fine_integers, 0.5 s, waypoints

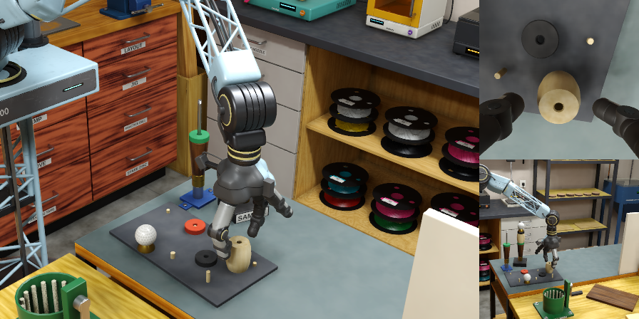R 822 13 957, 0 0 -100, -6 100 0, 68, tips 0 -47 176, 30 125 157, 0 44 178, -30 122 159. Base. Camera 1508 -875 1760, -54 69 -49, 77 63 4
82220,1336,95726,953,-31354,-23,6804,0,-4714,17554,3034,12487,15662,0,4421,17764,-3034,12206,15941,0,0,0

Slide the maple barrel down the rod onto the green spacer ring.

82222,1399,93234,958,-31362,2,5129,0,-3822,17559,3034,12482,15697,0,3646,17769,-3034,12530,15632,-11,2,1
